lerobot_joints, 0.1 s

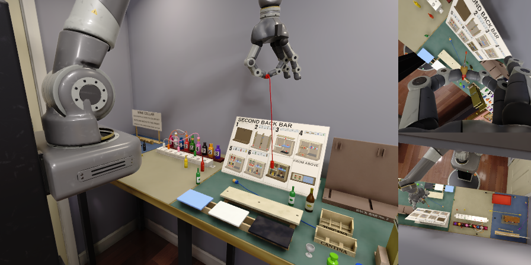R joints 1 17 -27 86 -13 86 -16, 590 -199 1295, 13 1 -99, 77 -63 10, 7, tips 0 -18 158, 30 95 176, 0 13 160, -30 95 176. Torso joints 861. Base. Camera -106 -501 1275, 73 64 -25, 66 -75 1
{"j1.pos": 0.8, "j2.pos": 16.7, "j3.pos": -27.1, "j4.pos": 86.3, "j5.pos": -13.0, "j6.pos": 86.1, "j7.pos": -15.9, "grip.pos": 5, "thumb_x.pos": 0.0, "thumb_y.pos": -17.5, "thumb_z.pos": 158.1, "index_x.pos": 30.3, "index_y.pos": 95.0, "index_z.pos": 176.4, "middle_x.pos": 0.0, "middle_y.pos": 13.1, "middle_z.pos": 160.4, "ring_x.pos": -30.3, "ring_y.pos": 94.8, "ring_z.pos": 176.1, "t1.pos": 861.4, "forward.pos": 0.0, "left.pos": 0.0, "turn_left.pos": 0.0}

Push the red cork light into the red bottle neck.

{"j1.pos": -2.6, "j2.pos": 12.4, "j3.pos": -25.9, "j4.pos": 87.7, "j5.pos": -19.5, "j6.pos": 90.7, "j7.pos": -18.3, "grip.pos": 0, "thumb_x.pos": 0.0, "thumb_y.pos": -1.5, "thumb_z.pos": 147.8, "index_x.pos": 30.3, "index_y.pos": 94.9, "index_z.pos": 176.5, "middle_x.pos": 0.0, "middle_y.pos": -11.6, "middle_z.pos": 144.0, "ring_x.pos": -30.3, "ring_y.pos": 94.8, "ring_z.pos": 176.1, "t1.pos": 861.4, "forward.pos": 0.0, "left.pos": 0.0, "turn_left.pos": 0.0}
